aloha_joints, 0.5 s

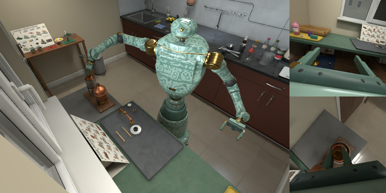R joints 76 99 -79 87 93 -75 -107, 362 -722 263, 24 -39 -89, -85 -53 0, 25. L joints -33 28 31 81 -49 67 -142, 289 497 86, 95 -31 -7, -31 -95 -5, 110. Torso joints 358. Base. Camera 1118 285 1058, -63 -36 -69, -48 88 -2
[-0.577, 0.480, 0.541, 1.405, -0.848, 1.165, -2.471, 1.00, 1.318, 1.734, -1.375, 1.526, 1.623, -1.302, -1.859, 0.22, 0.358, 0.000, 0.000, 0.000]

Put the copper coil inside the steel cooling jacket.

[-0.577, 0.480, 0.541, 1.404, -0.848, 1.166, -2.472, 1.00, 1.257, 1.709, -1.448, 1.507, 1.556, -1.151, -1.854, 0.13, 0.358, 0.000, 0.000, 0.000]
